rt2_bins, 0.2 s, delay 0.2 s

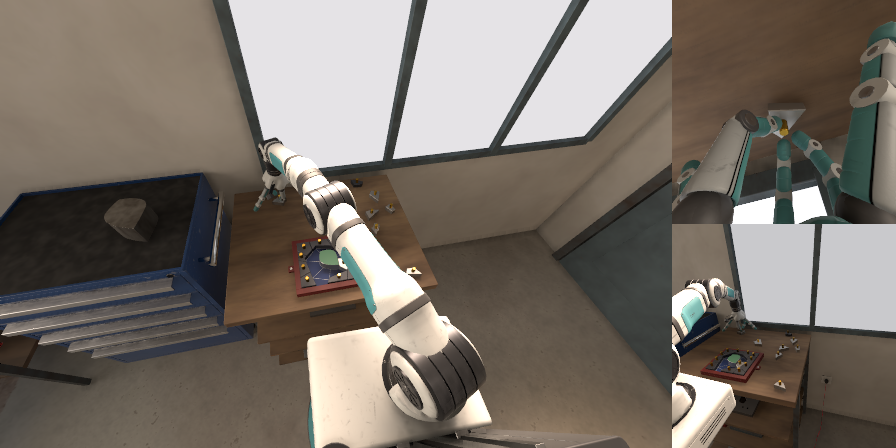R 796 296 47, 16 7 -99, 92 35 17, 20, tips 0 -18 146, 113 -37 129, 11 14 146, -11 14 146, -112 -36 129. Base. Camera 18 177 804, 61 -10 -79, -16 -99 0

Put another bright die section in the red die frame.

0 128 128 128 128 128 128 223 128 128 128 128 128 128 128 128 128 128 128 128 128 128 128 128 128 128
